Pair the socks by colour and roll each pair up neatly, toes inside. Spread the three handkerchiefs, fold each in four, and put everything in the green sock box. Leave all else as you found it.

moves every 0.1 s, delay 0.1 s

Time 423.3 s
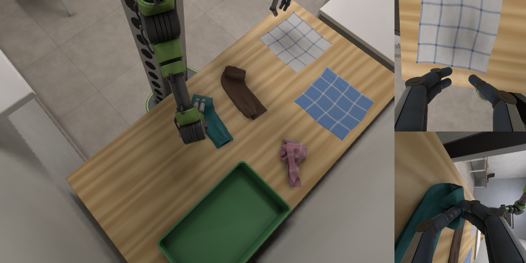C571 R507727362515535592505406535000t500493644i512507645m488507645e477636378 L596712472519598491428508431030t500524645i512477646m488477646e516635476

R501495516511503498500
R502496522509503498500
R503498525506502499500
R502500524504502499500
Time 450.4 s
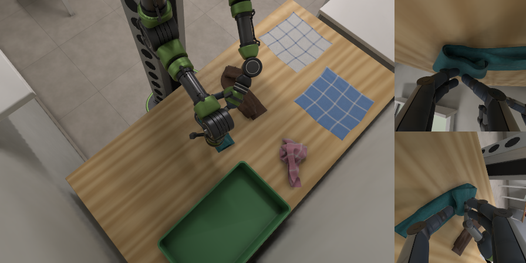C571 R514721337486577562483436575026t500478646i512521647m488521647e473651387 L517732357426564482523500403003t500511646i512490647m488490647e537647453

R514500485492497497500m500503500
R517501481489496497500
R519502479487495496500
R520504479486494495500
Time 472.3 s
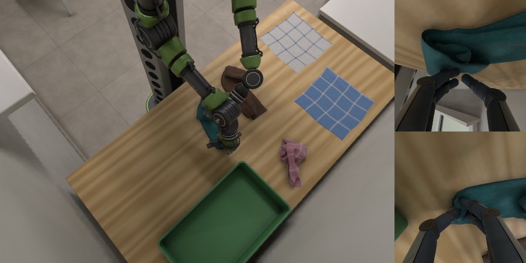C571 R531739320494599511459487590000t500496645i512506647m488509646e470651388 L512732357428569506492500400003t500511646i512491647m488491647e539642439

L503501516
L503500516
L503500516
L503500514
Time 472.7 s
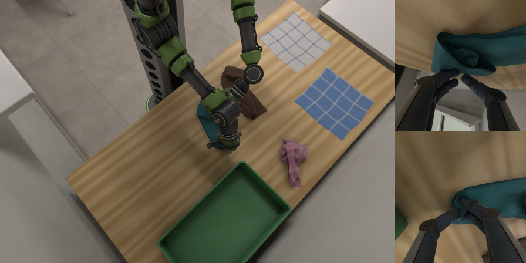C571 R531739320494599511459487590000t500496645i512506647m488509646e470651388 L514732362428569506492500400003t500511646i512491647m488491647e539644444

L502501514
L502501513
L502501514
L502500513
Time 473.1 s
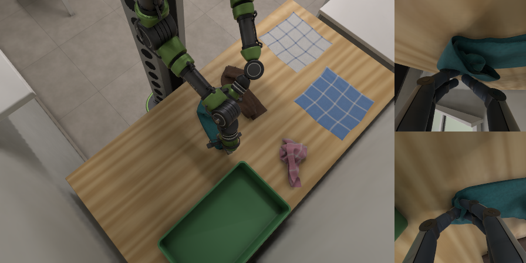C571 R531739320494599511459487590000t500496645i512506647m488509646e470651388 L515733367428569506492500400003t500511646i512491647m488491647e538646450

L501500513i500499500
L501500511
L501501510
L501500508
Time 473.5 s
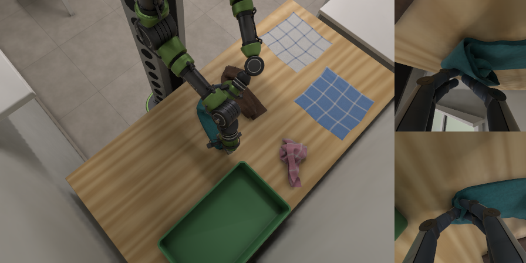C571 R531739320494599511459487590000t500496645i512506647m488509646e470651388 L515733371428569506492500400003t500511646i512491646m488491647e537648455

hold
hold
hold
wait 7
L501498505500500499500
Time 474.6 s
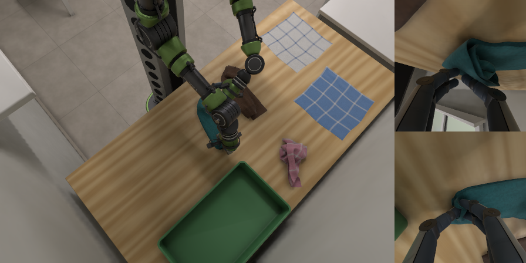C571 R531739320494599511459487590000t500496645i512506647m488509646e470651388 L516733372428569506492500400003t500511646i512490646m488491647e537648456

L503495508
L504490510
L504485507
L504480503
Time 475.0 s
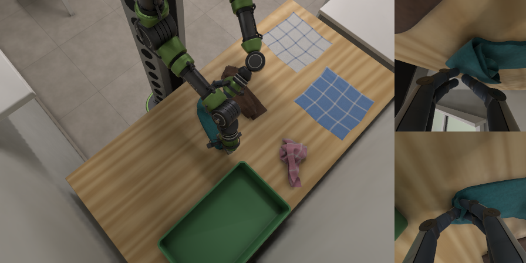C571 R531739320494599511459487590000t500496645i512506647m488509646e470651388 L517730374428570506492500400003t500511646i512490646m488491647e536649460

L505476497
L506477493
L506481489
L504486484
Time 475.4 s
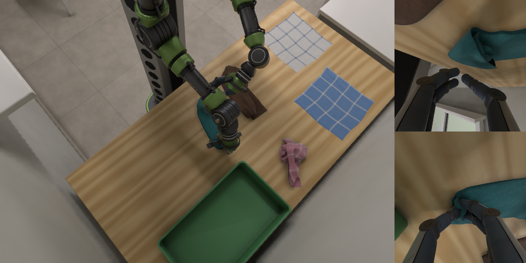C571 R531739320494599511459487590000t500496645i512506647m488509646e470651388 L518724373428570506492500400003t500511646i512490647m488491647e536649462

L502489478
L499492474
L498494471
L497498472
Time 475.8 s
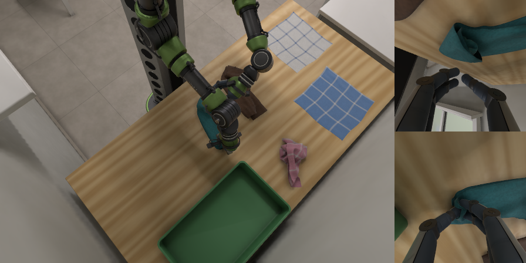C571 R531739320494599511459487590000t500496645i512506647m488509646e470651388 L519720364428569506492500400003t500511646i512490647m488491647e538648454

L497501474
L497504476
L496506479
L496506482
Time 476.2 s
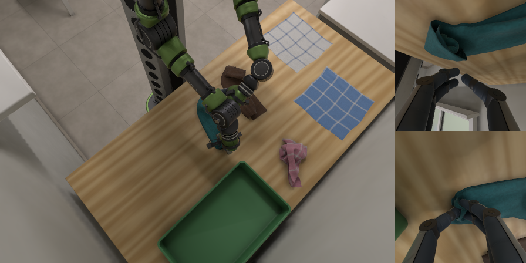C571 R531739320494599511459487590000t500496645i512506647m488509646e470651388 L518721355428569506492500400003t500511646i512490647m488491647e540644444

L497506487
L498503492
hold
hold
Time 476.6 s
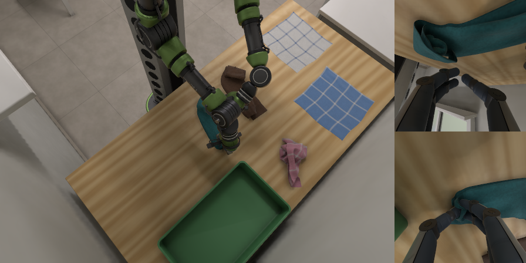C571 R531739320494599511459487590000t500496645i512507647m488509646e470651388 L517722352428569506492500400003t500511646i512490647m488491647e540642439

hold
L506498504500499499500
L514495508
L524491513500498498500
L531487517499497498500
